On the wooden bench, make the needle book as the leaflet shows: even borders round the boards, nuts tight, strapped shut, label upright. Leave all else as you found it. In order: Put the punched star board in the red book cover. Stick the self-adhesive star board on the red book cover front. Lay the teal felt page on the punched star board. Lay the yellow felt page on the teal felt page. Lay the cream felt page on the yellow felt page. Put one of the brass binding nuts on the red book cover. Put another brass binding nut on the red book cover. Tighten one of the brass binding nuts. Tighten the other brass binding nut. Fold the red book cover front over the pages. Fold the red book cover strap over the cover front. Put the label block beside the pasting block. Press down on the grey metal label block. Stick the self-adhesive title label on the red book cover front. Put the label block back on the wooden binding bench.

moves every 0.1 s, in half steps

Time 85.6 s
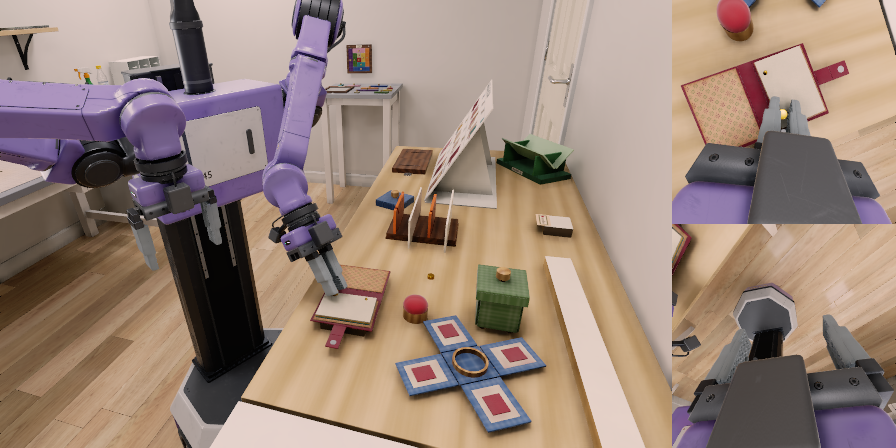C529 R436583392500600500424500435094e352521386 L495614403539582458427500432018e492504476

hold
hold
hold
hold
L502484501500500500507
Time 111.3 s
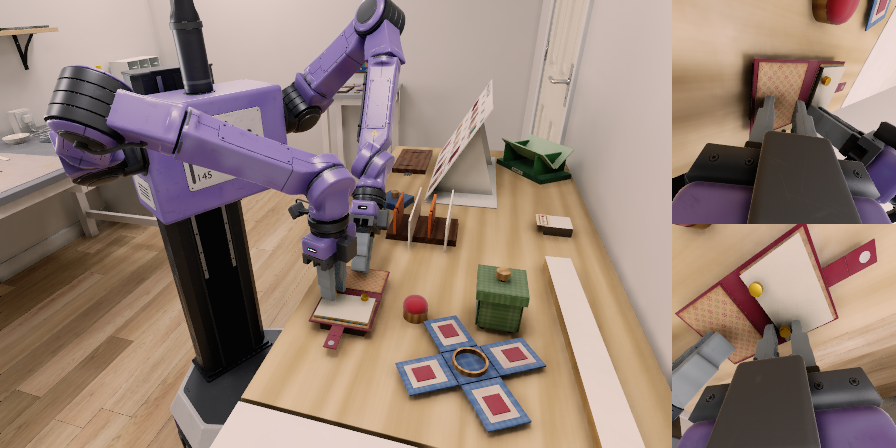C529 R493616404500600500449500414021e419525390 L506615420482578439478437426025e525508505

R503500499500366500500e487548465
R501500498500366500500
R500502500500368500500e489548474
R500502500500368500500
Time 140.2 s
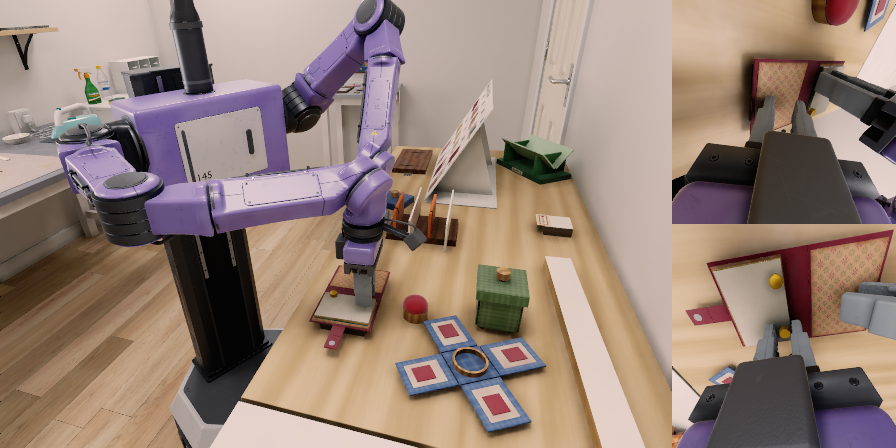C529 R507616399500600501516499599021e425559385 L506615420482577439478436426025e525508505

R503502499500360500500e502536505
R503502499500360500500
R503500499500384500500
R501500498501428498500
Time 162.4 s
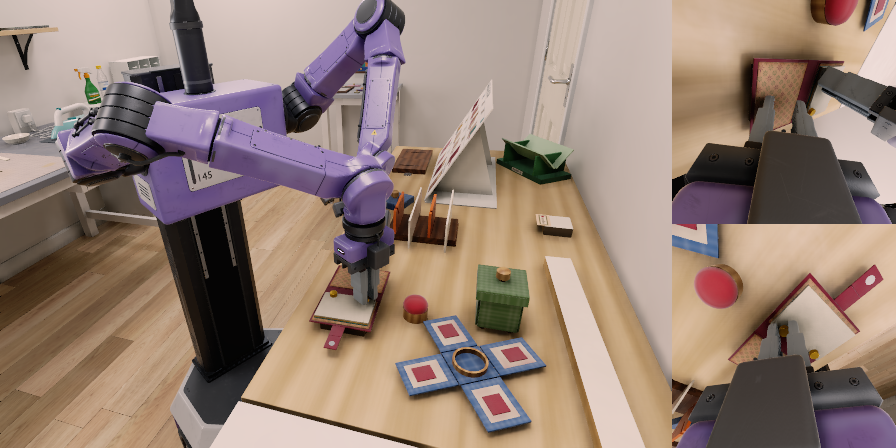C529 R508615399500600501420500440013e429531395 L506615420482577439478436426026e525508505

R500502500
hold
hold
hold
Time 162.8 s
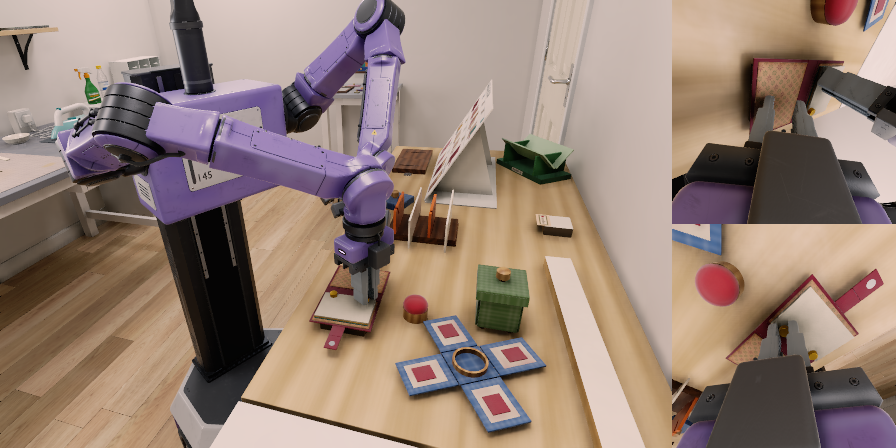C529 R508616399500600500421500438013e429532395 L506615420482577439478436426026e525507505

R500502500500514500500 L502508501502500501500
R500502500500534500500 L501512503
R500502500502564501500
R500500500502590501500e507478520
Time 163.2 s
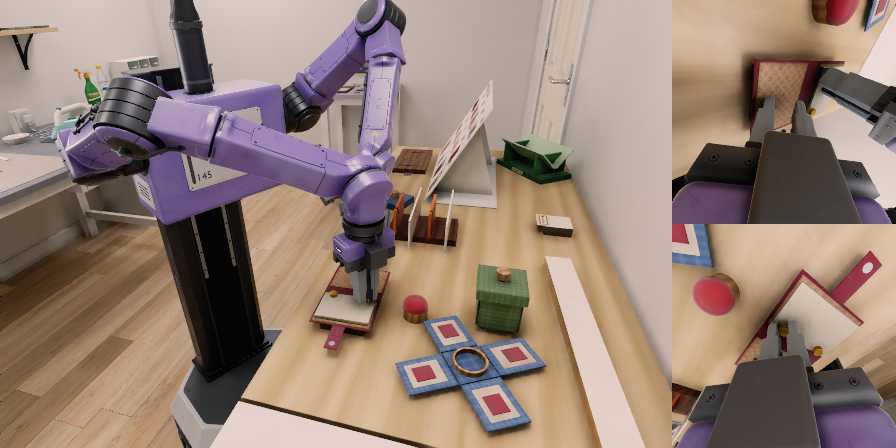C529 R507616399500600501412500452013e429530396 L506615420482577439478436426025e525508506

R500500500500606500500
R501502498499604502500
R501502498499574502500
R502500496500540500500
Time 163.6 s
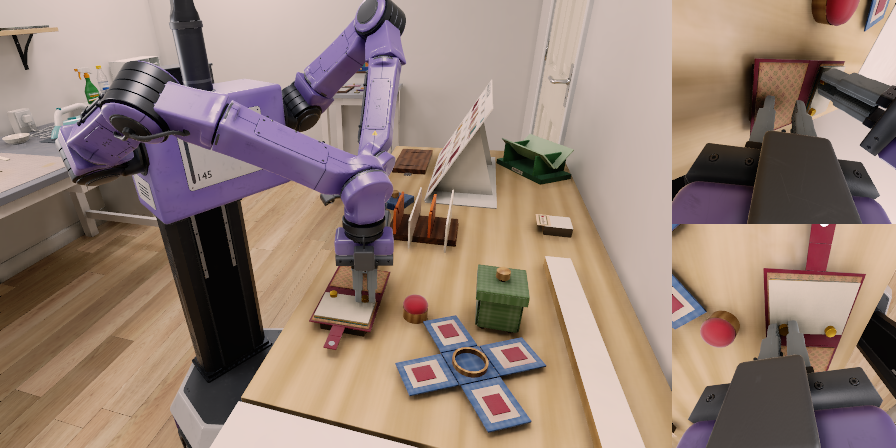C529 R507616400500600501401500510012e431526401 L506615420482577439478436426025e525508505

hold
hold
hold
R501502498500500500510
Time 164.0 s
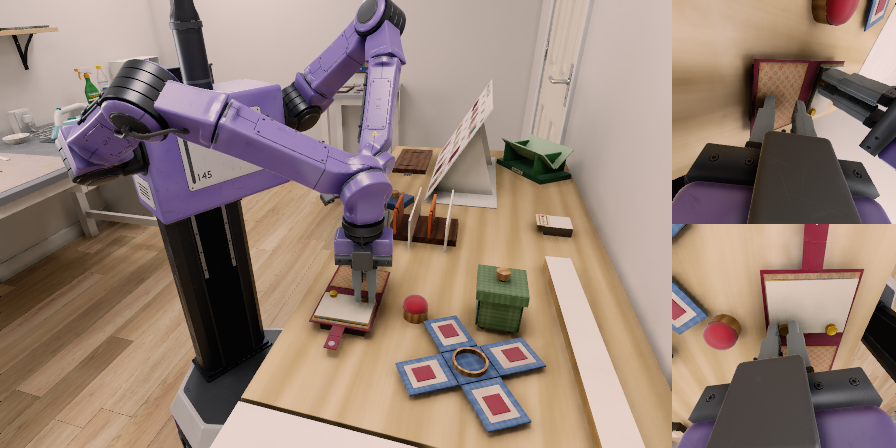C529 R507616400500600501401500513013e431525401 L506615420482577439478436426025e525508505

R501502498500500500508
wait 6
R502500501
hold
hold
hold
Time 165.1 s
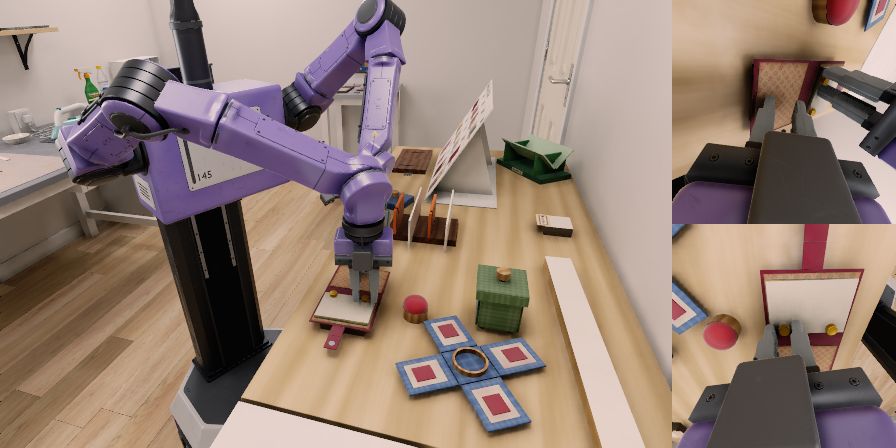C529 R507616400500600501401500513021e431525401 L506615420482577439478436426025e525508505

R501484498500500500505e494496494 L502498505
R500468496501496498500e486488492 L505488512500500500500
R494454481504486493500e465482476 L510482531495500502500
R486452467509472484500e445486454 L515482547489502503500
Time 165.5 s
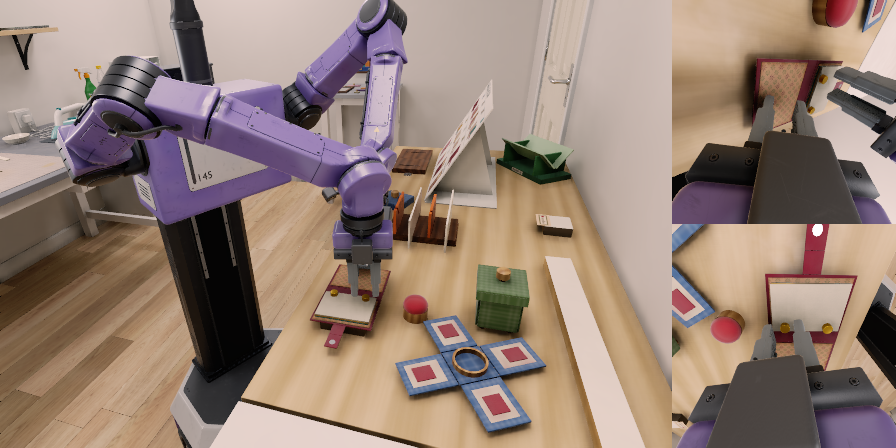C529 R507610398503600502400502509026e429524400 L508614423482576438478435427026e526508509

R477462451514458478500 L514490553486502504500
R474478440517448473500 L512502548488502505500
R471492432519444469500 L506512526491502504500
R471496432520442468500 L502518508
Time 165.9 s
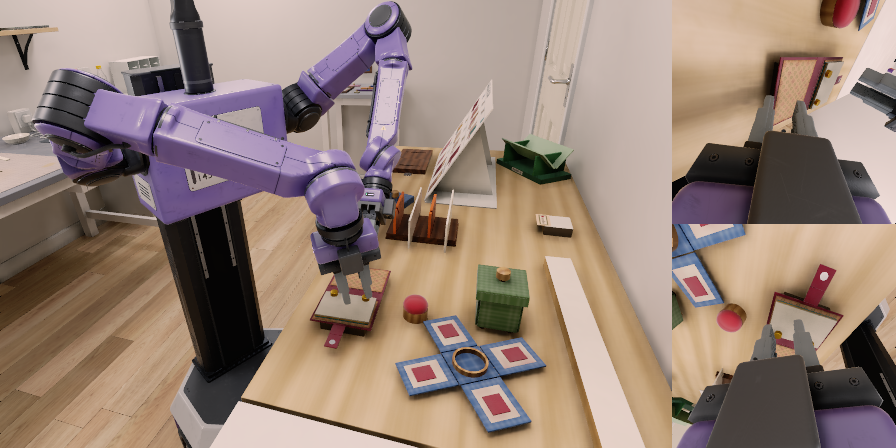C529 R503606390514598513403516484026e416526388 L510613430479571433479430432026e532512522

R469496433520442468500 L498514499
R469496433520442468500 L499508497
R466496433520442468500e449576451
R468496434519440469500e462576465
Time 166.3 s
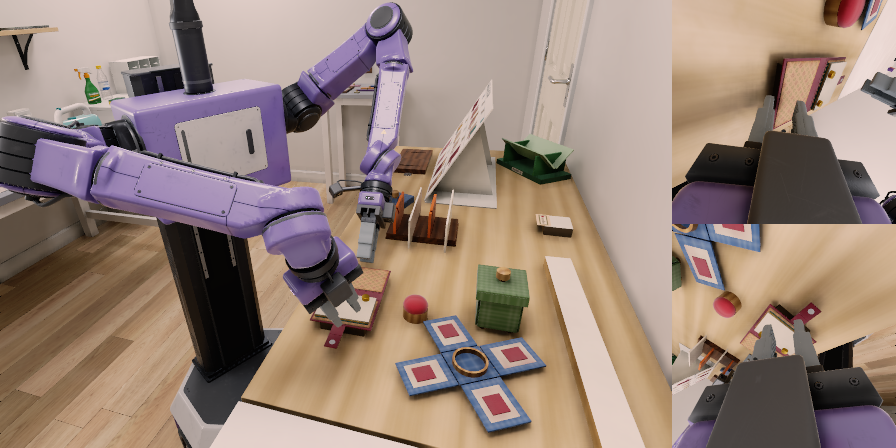C529 R497605377526590534421540453026e404536377 L509615430479571433479429433026e532513521

R466496433519440469500
R464496432520442468500
R463496434520442468500
R464496437519444469500
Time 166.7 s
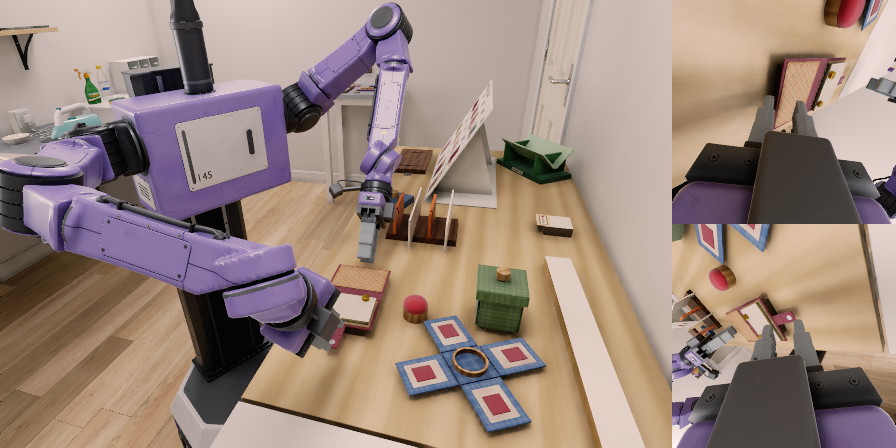C529 R491604365526580554450559436026e402548374 L509615430479571433479429432026e532513521

R469496444517448473500
R473496453515456476500
R480498466510468482500
R485498478507478488500
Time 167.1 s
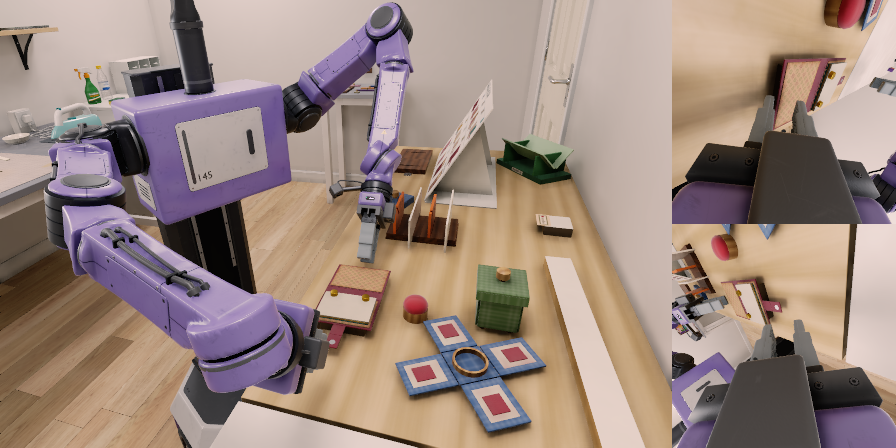C529 R487604357522572565474569433026e413556378 L510615430479571433479429432026e532513521

R492500489
hold
R500500500500498500500
hold
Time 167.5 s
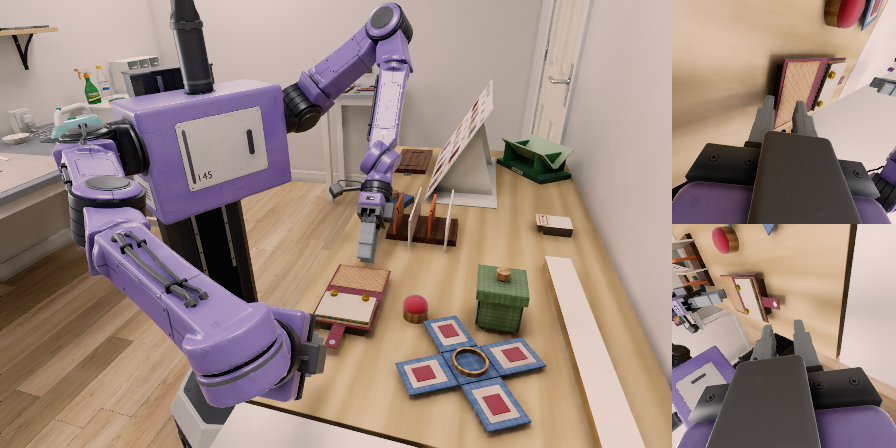C529 R486604356521571568479571432026e418559381 L510615430479571433479429432026e532513521

hold
R500500500
hold
hold
hold
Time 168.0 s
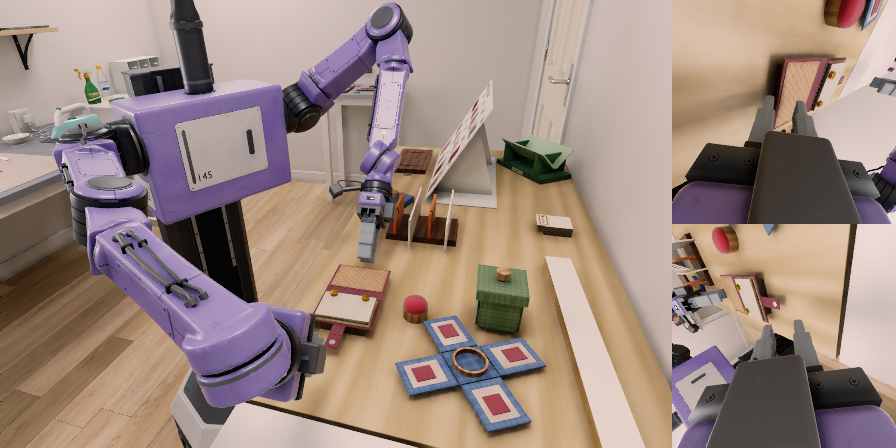C529 R486604356521571568479571432026e418559381 L510615430479571433479429432026e532513521

L496510491
L493520480
L491526475
L493520476501502498500
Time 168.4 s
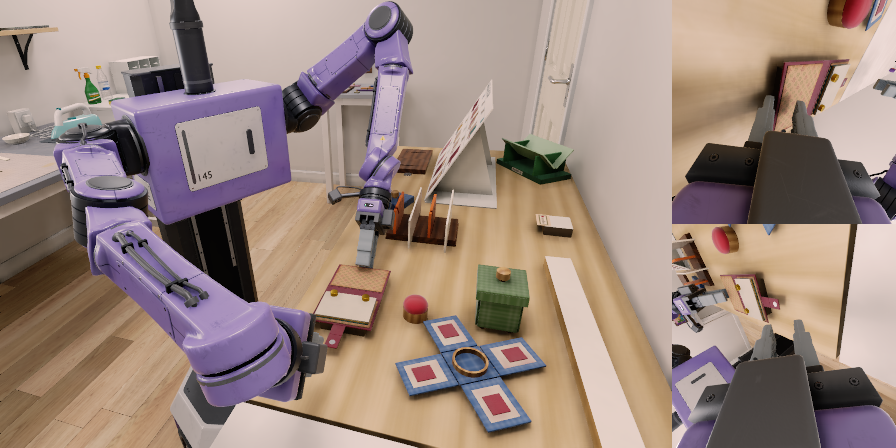C529 R486604356521571567479571432026e418559381 L508619427479571433479429432026e531512514

L494504485505502496500
L498484492512500495500
L497466494517500493500
L496456486524500493500
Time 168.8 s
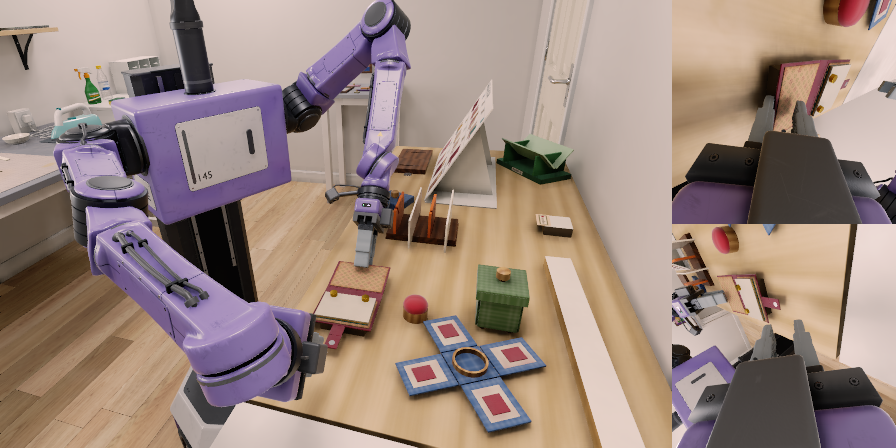C529 R486604356521571567479571432026e418559381 L508616425480576438476435428026e529510511

L494450478530500491500
L493446471534500489500
L488448464536500488500
L486452456536500488500e474486447
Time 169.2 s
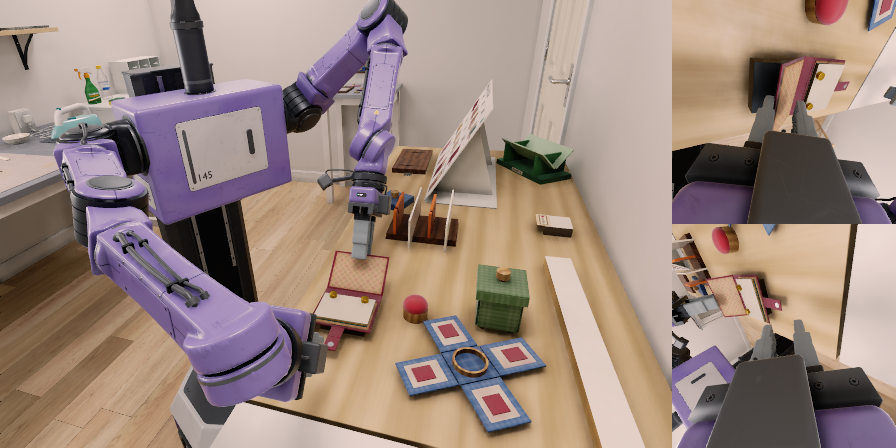C529 R486604356521571567479571432026e418559381 L507608421485586452474450418026e527508511

L482462449536500488500e471492429
L481472444536500488500
L481482444535500490500
L480488446533500491500
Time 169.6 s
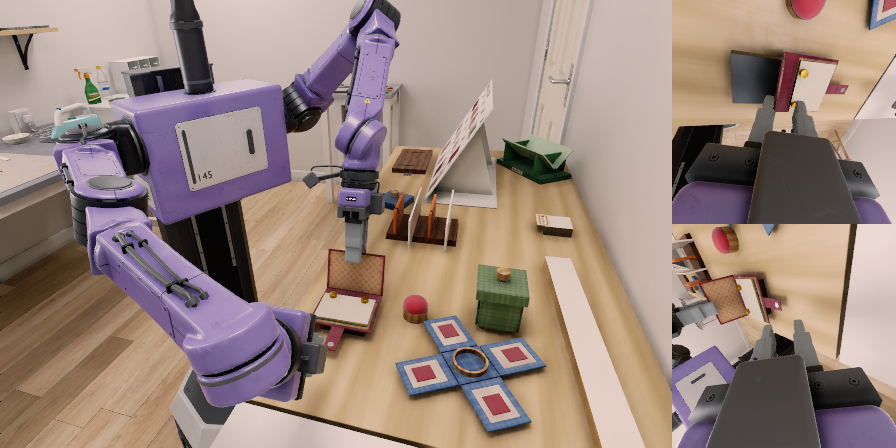C529 R486604356521571567479571432026e418559381 L504602410492596475471473408026e521507498

L481494451525500491500
L484498455520500493500
L486506458517500494500
L488510459516500495500
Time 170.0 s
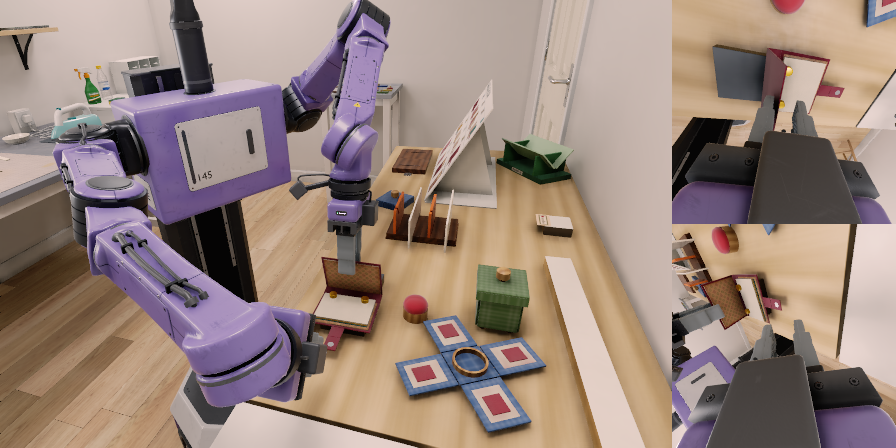C529 R486604356521571567479571432026e418559381 L501602402496599487470487406026e514509485

L487520461516500495500
L487524461516500495500
L487528461515500494500
L489530462515500494500
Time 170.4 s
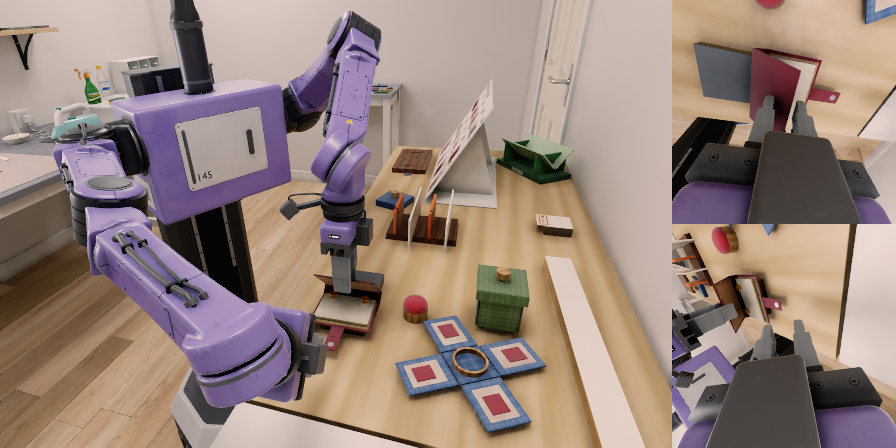C529 R486604356521571567479571432026e418559381 L499606395499600497470497405026e509515474

L489530466512502495500
L490528472512502495500
L492524477509500496500e483540465
L495522484509500496500
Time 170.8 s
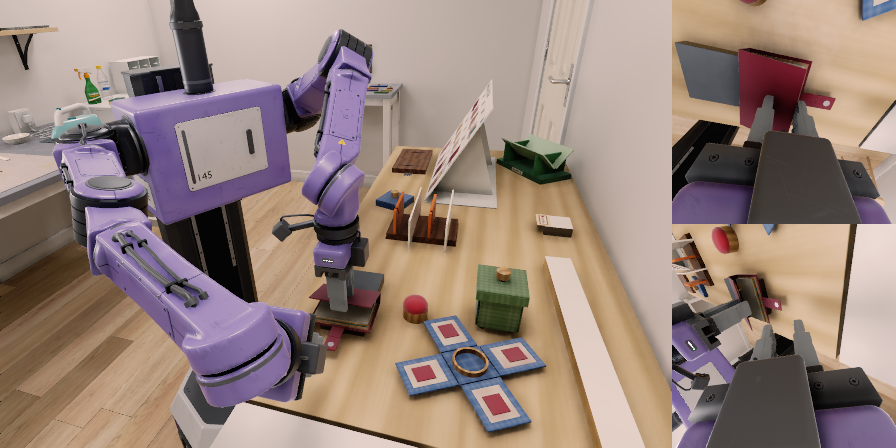C529 R486604356521571567479571432026e418559381 L497611391502600505469505405028e504523466

L495520488506500497500
L498518492505500498500
L498514495
L500510496
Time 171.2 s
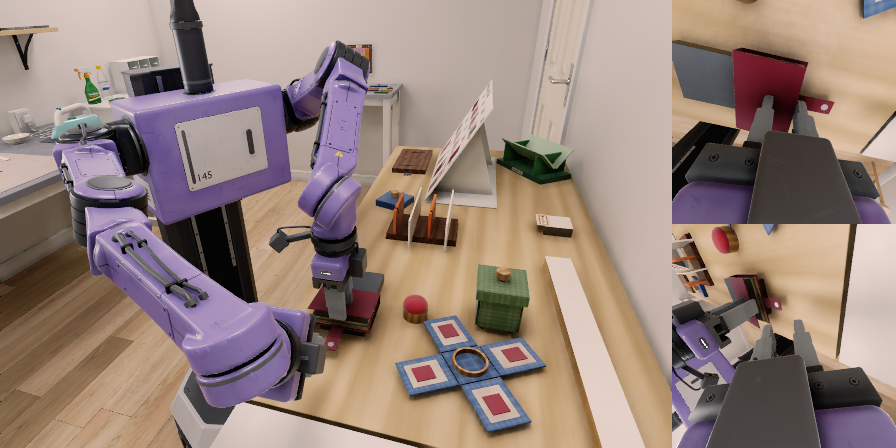C529 R486604356521571567479571432026e418559381 L496613389503600509469509405028e502527462

L499508497500500500500
L500504500
L500492500
L500476500
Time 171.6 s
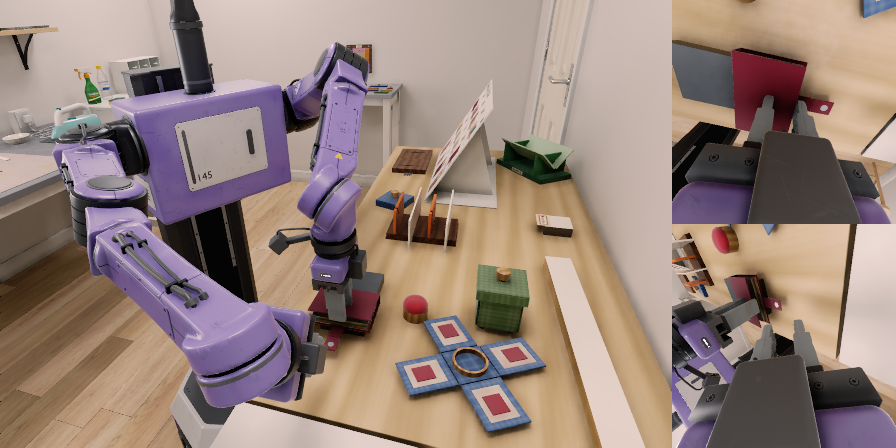C529 R486604356521571568479571432026e418559381 L496613389503600509469509405027e501528462

L500460500
L500452500
L500462500
hold
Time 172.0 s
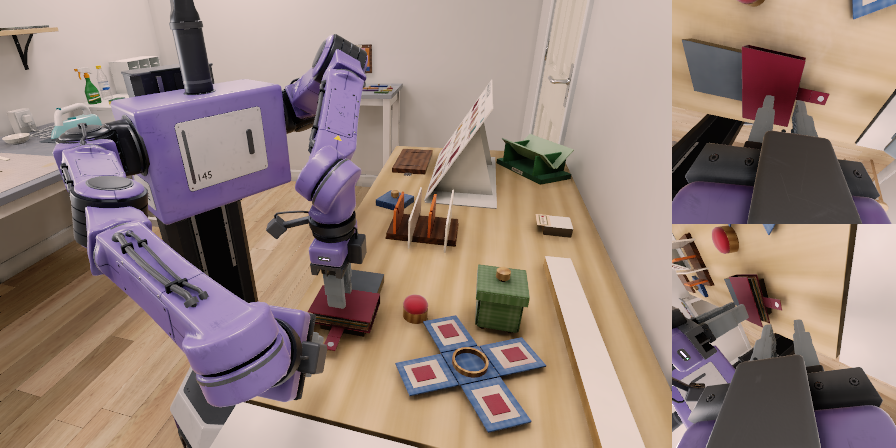C529 R486604356521571568479571432026e418559381 L496606389503600508469509405026e501524464

hold
hold
hold
hold
R502506513 L506498515496500500500
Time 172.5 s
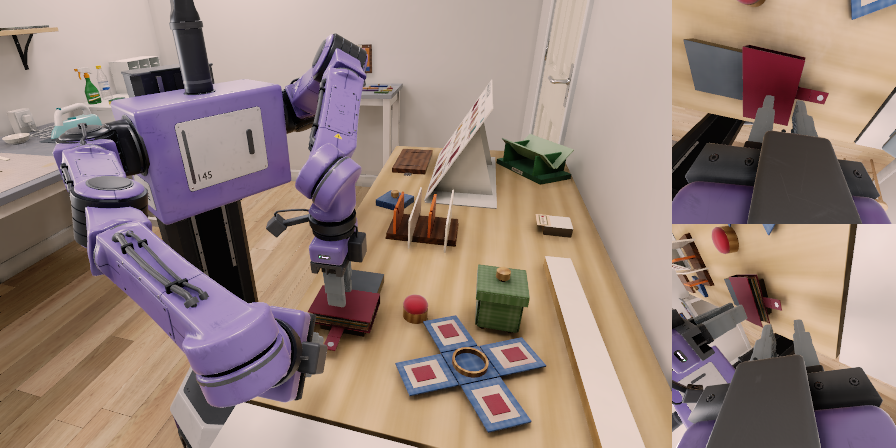C529 R486604356521571568479571432026e418559381 L496606389503600508469509405026e501524464

R508516527500502500500 L511494529492500502500
R512528548 L520490550486500504500e547448560
R516536561 L524486568483500506500e557440579
R515540565500502500500 L530484583477500508500e563436601
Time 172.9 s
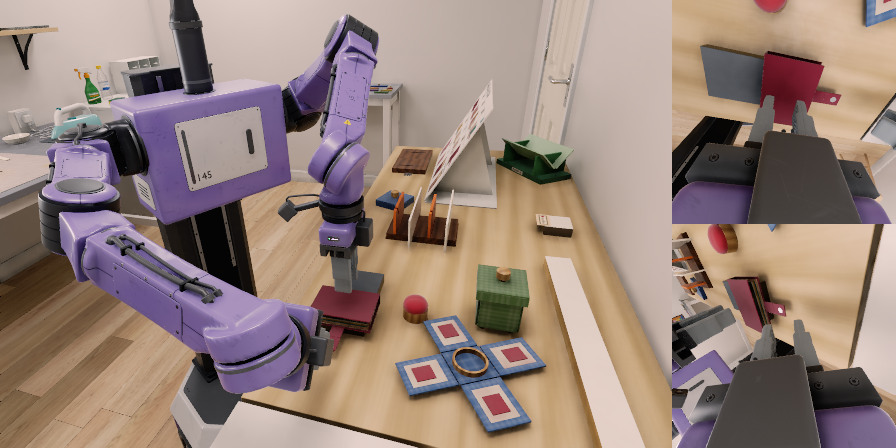C529 R488609364521571567479571432026e411557377 L500604398501600500469500405026e507517472

R516538559 L533482593475500509500e564438617
R510532544 L536480597475500509500e562448628
R509524530 L535480599475500509500e559460633
R503516515 L535480599475500509500
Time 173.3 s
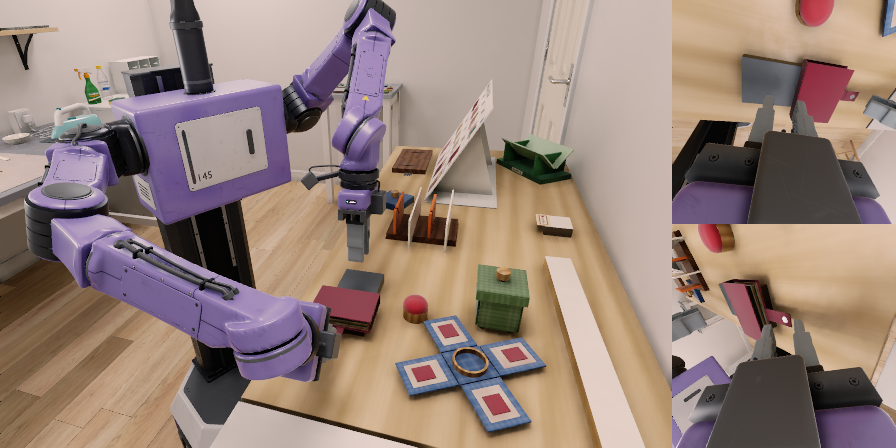C529 R490614371522571567478571433026e407558375 L506601414496599484470483406026e518507493

L535480599475500509500
L532482588477500508500
L525486575480500507500
L519490554485500506500
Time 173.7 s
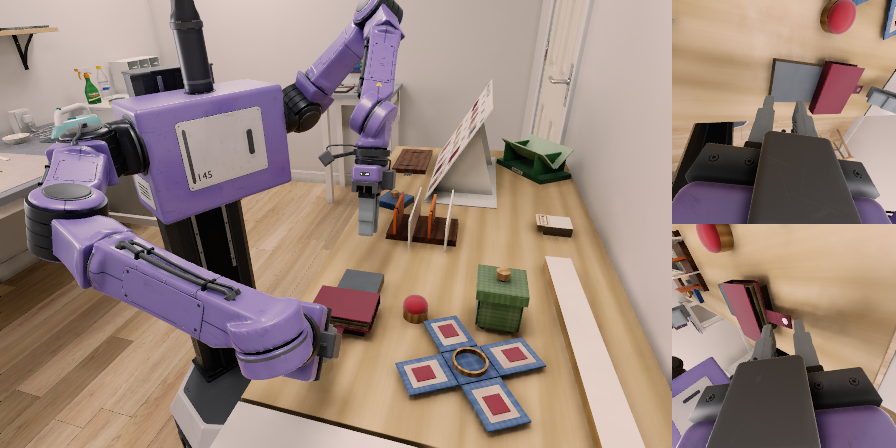C529 R490615372522571567478571433026e407559375 L511598429491595470471468410026e525505516

L512494536e516514561
L507496520e511510534
L502498508500500500500e506506515
L501500503e503500504
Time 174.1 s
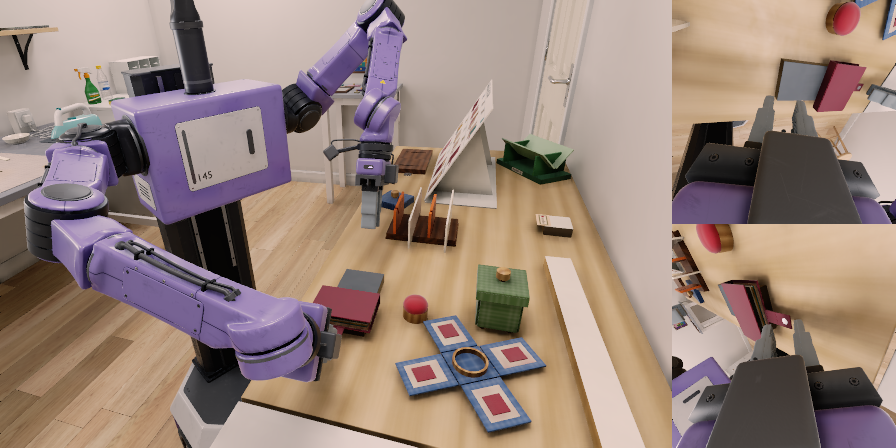C529 R490615372522571567478571433026e407559375 L512597432490594467471466411026e527507524

R500500500
hold
hold
R505512512
R507522520e500514500
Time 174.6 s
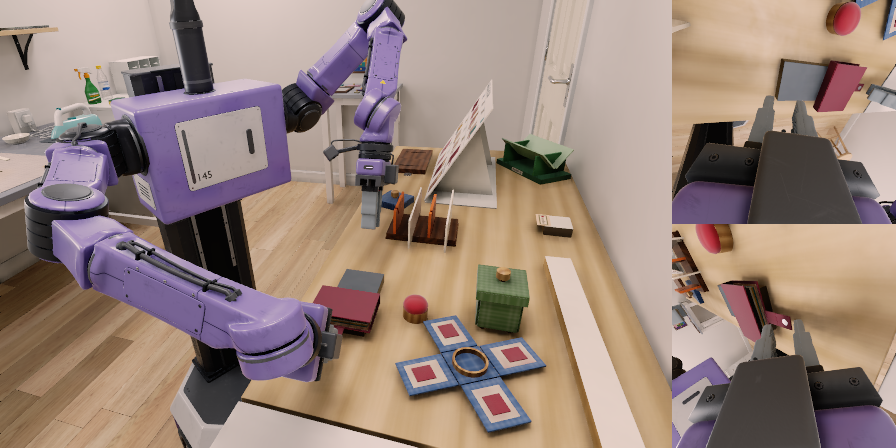C529 R491616373522571567478571433026e407559375 L513597432490594468471466410026e527507524

R509528525e497516501
R509522521497502501500
R506504517492500502500
R505486512486500504500
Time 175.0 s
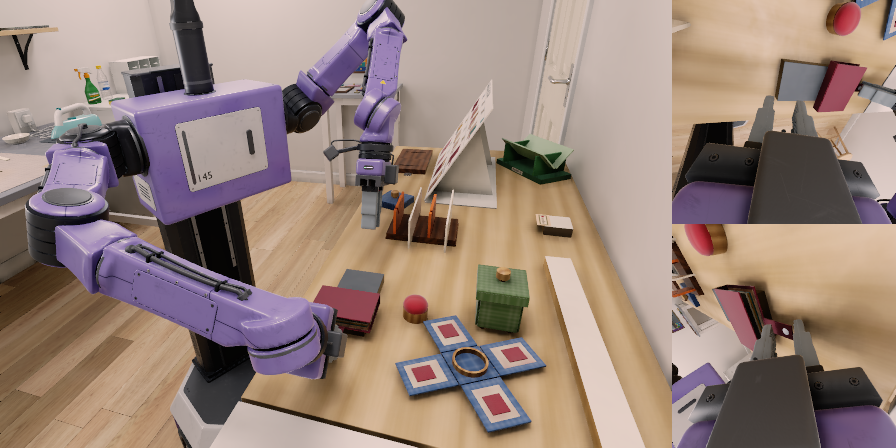C529 R492619376521573565478569431026e406560375 L513597432490594468471466410026e527507524

R504472514478500506500
R504464518472500510500
R507462524467500509500
R510462528466500511500
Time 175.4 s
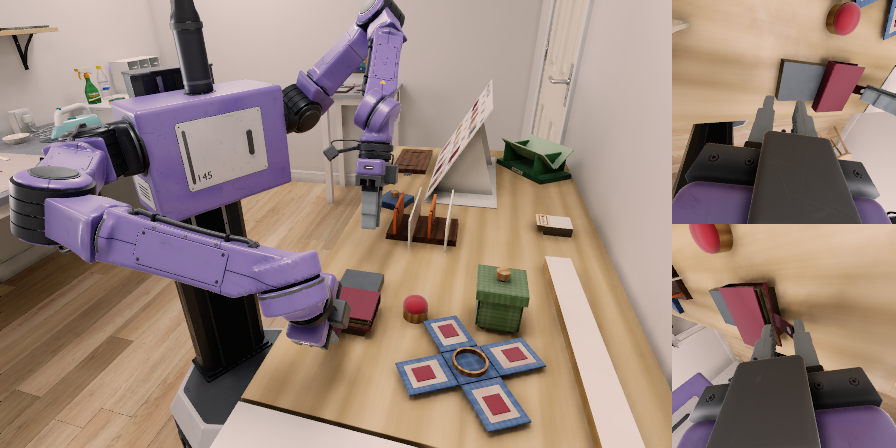C529 R493613379517583553474555421026e405552374 L513597432490594468471466410026e527507524

R511468534467500509500
R511476538467500509500e510452510
R512484541469500510500
R511490538472500510500
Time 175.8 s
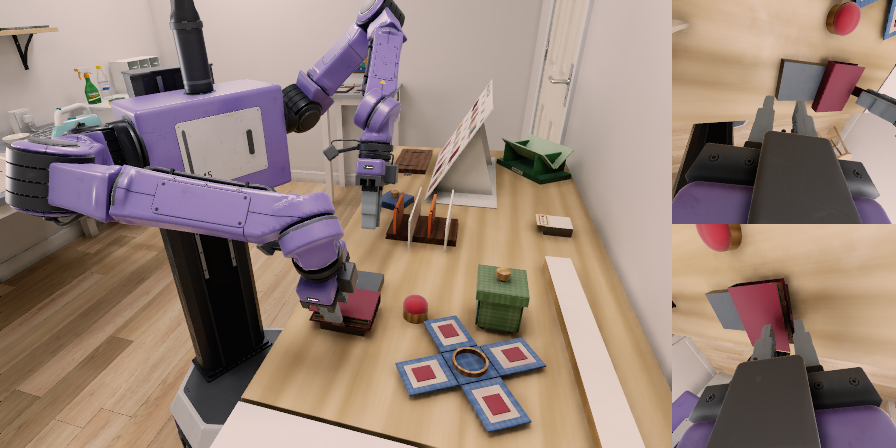C529 R495609386512593536471537412026e406543376 L512597432490594468471466410026e527507524

R511498534473500508500
R510504528475500509500
R507510524475500509500
R506514522477500508500
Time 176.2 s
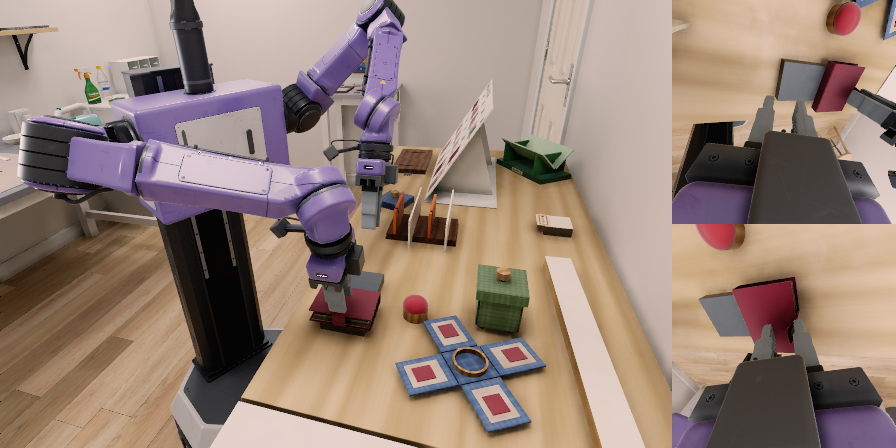C529 R497610390507598521470522407026e411537380 L513597432490594468471466410026e527507524

R506518519481500506500
R505516516486500504500
R503514511492500502500
R502510508
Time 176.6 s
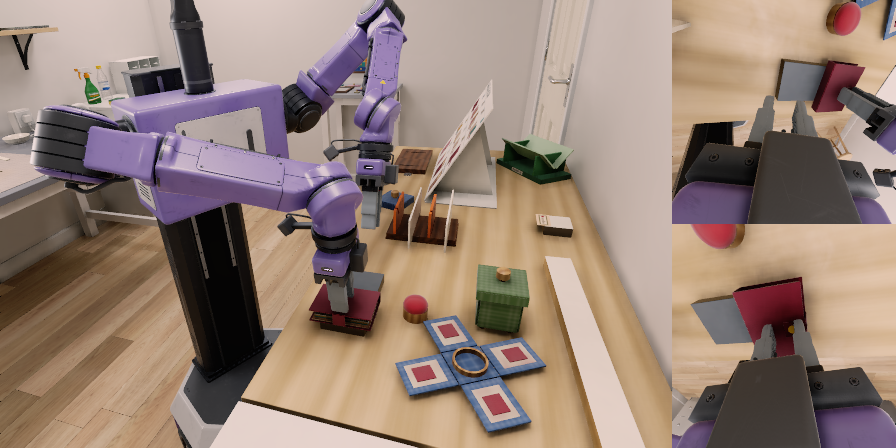C529 R497612393504599513469514406026e414535382 L513597432490594468471466410026e527507524

hold
R501500503
R499492502
R499484502
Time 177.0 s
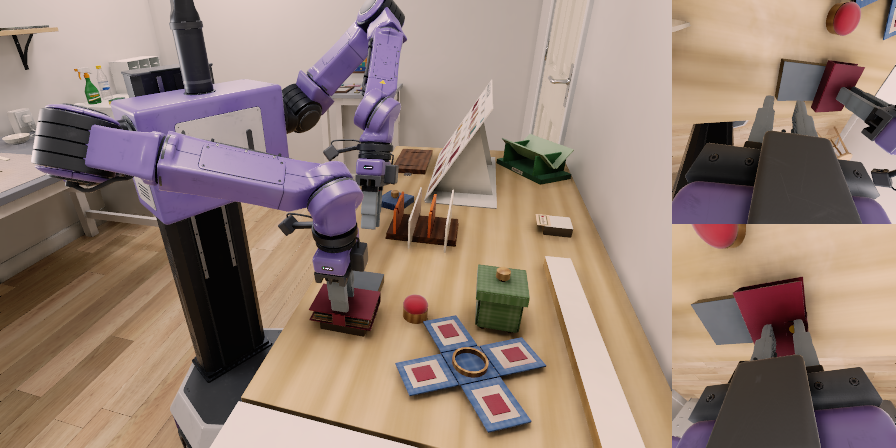C529 R497612394504599513469514406026e415534383 L513597432490594468471466410026e527507524

R500484500
hold
hold
hold
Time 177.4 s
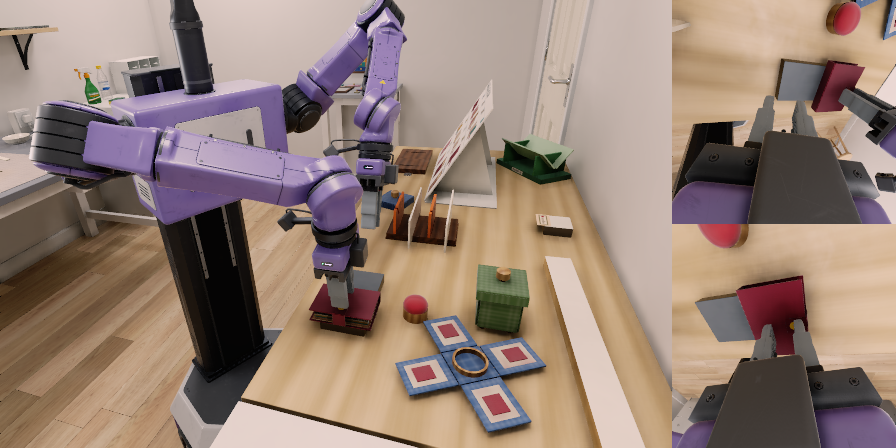C529 R498610393505599513469514406026e414533383 L513597432490594468471466410026e527507524

R494486499e490494497 L519500506501500498540
R483470498499504502500e481488494 L541500513501500494540
R456462497499510502500 L568500521503498490532
R429466495496516503500 L589500529503498486500
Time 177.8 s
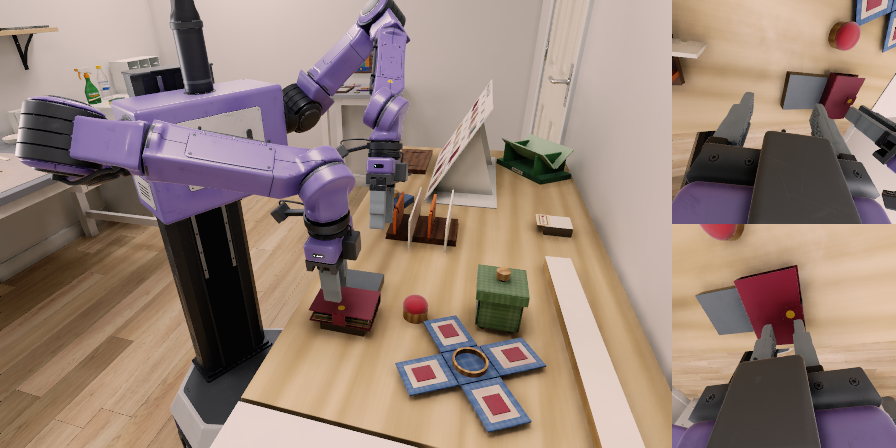C529 R493606393504599512466513407026e411532382 L520598434493595469470468410076e528508526

R402472492496520503500 L611500534504496484500
R387478490496524503500 L624500536505496482500e510516535
R377482487497526505500 L634500539506496481500e511520534
R374486488497528505500 L637500541507496479500e510520531
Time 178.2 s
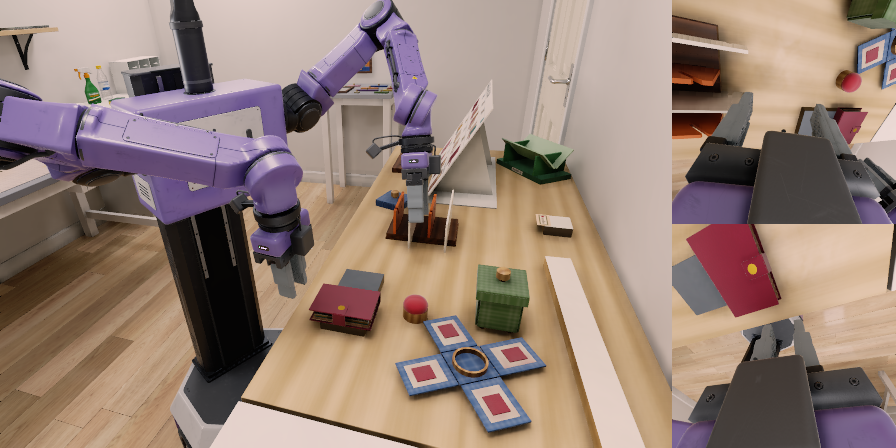C529 R477602391505599509455511411026e394524379 L538598440502596471469473409076e530511532

R372486489497528505500 L638500544505496478500e509518525
R372486489497528505500 L636498543505496478500e510518519
R372486489497528505500 L636498543505496478500e510518515
R372486489497526505500 L637500541507496479500e511518508
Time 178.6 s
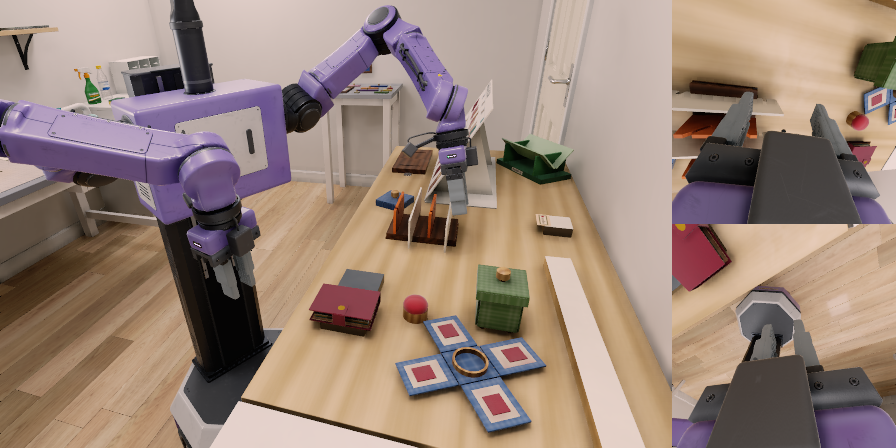C529 R453600389504600506439508421026e373522379 L565597448516595474468480407076e531514536

R373486487497528505500e369526519 L637502541507496479500e514520503
R373484485496528507500e367540525 L637502541508496477500e514522499
R375480479494528506500e371558532 L636504543506496476500
R377476476494528506500e372588534 L636510543505496478500
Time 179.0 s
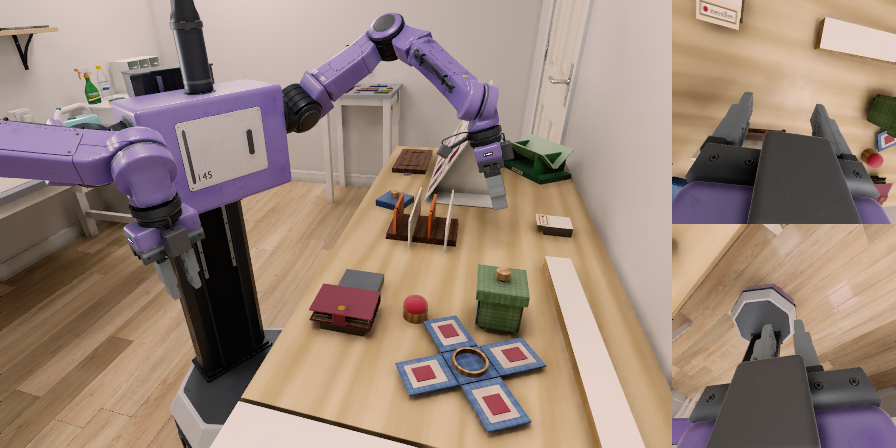C529 R431596386503600503427504432026e349528383 L588598455528594478468488406076e534518537

R378472472497526505500e383626534 L636516543505498478500
R385472469497526505500e401650535 L637522541505498478500
R397476467497524505500 L635526540505496478500
R413478468496520507500 L632530538505496478500
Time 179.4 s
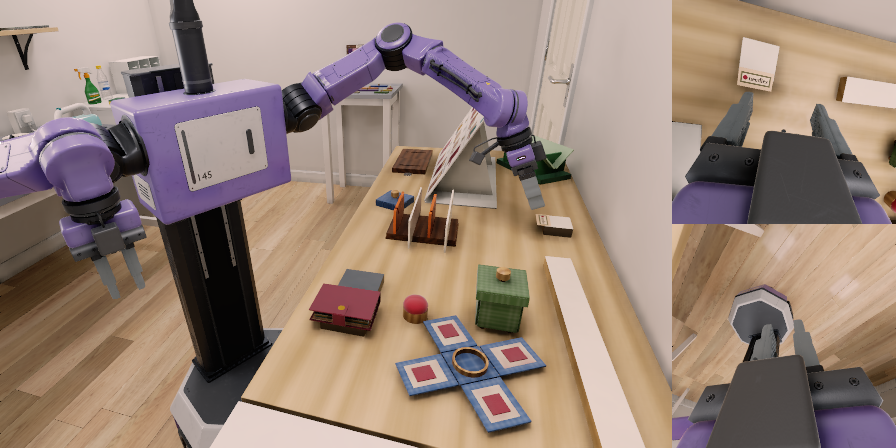C529 R414592382502600502418503442026e331552389 L608601461538591481468494405076e538524534

R436482476497516505500e472564526 L616532534506496481500
R454488484497510505500 L594534529504498484500
R474494490 L563532519
L535528510499500493500
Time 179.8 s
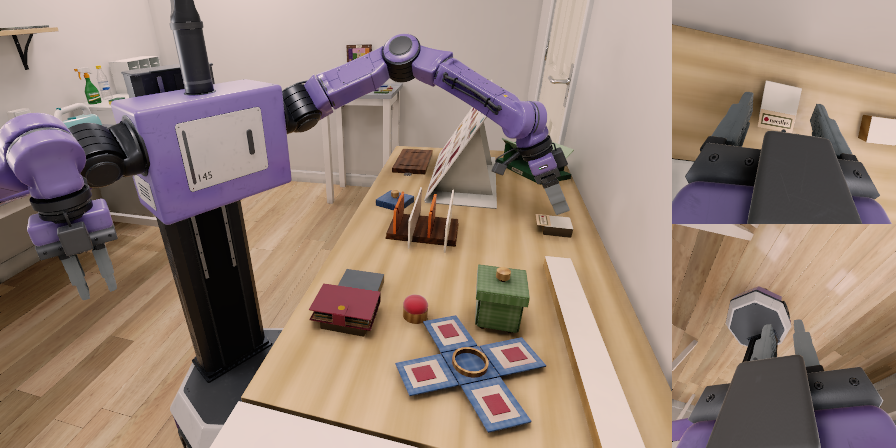C529 R405590378500600500414500448026e327561394 L626608467546587485469499405076e541530528

L515518501500500496500
hold
L501504498
hold
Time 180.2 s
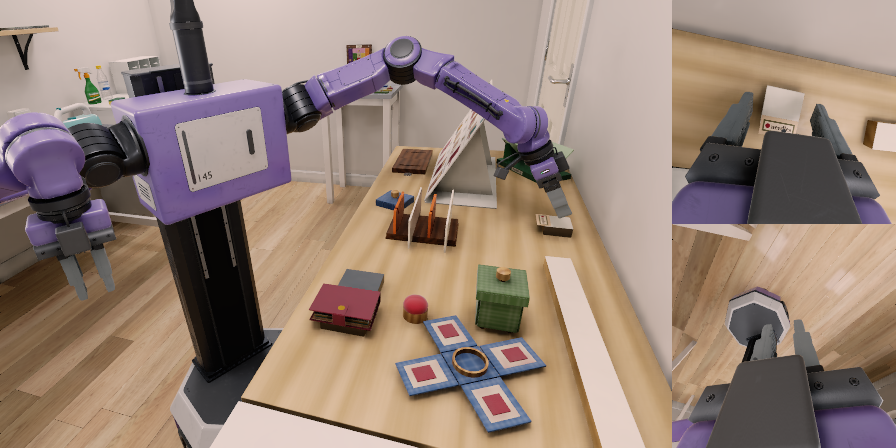C529 R405590378500600500414500449026e327561394 L627610467547587485469500405076e542531527

hold
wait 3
R497498501
hold
hold
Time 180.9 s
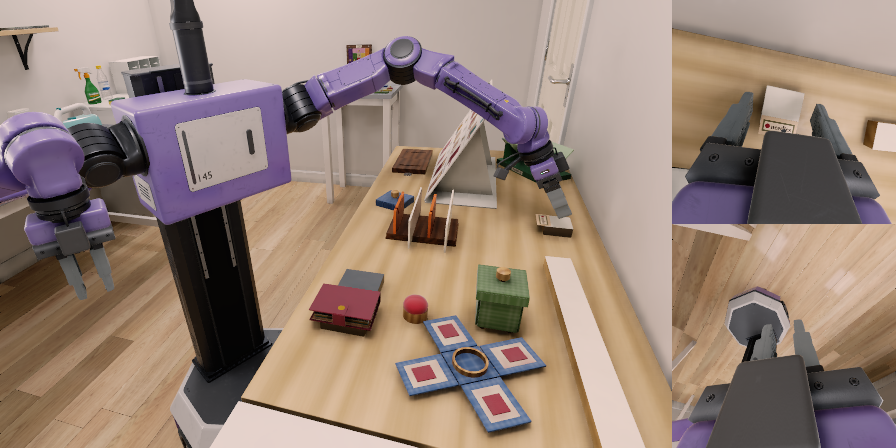C529 R405589378500600500414500449026e327561394 L627610467547587485469500405076e542531527

hold
hold
L501516498500502500500
L504532497500504500500
L505546496500506500500
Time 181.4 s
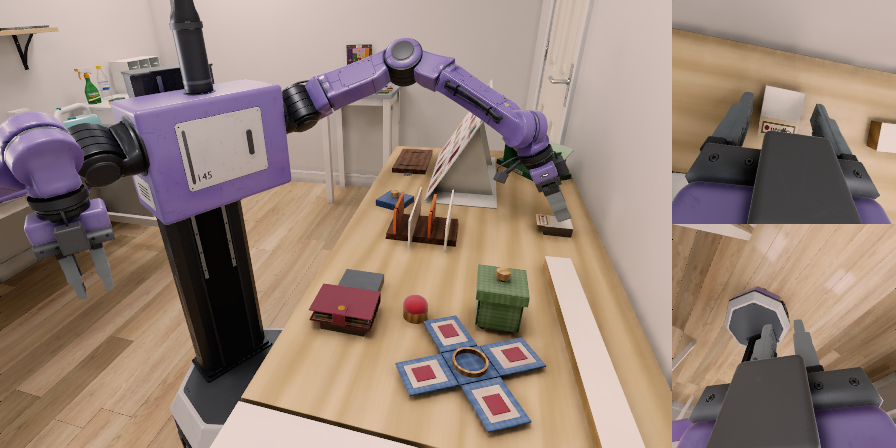C529 R404589378500600500414500449026e327561394 L627613467547587484468500405076e542532526

L505550496
L504546497
L501538498
L500526500
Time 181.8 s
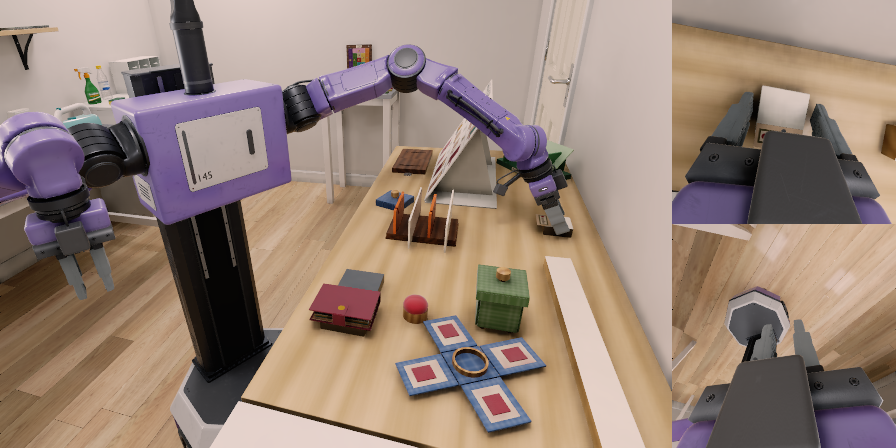C529 R405589378500600500414500449026e327561394 L628620466547587483467500406076e543536524

L500516500
hold
hold
hold
L499500502500502500460
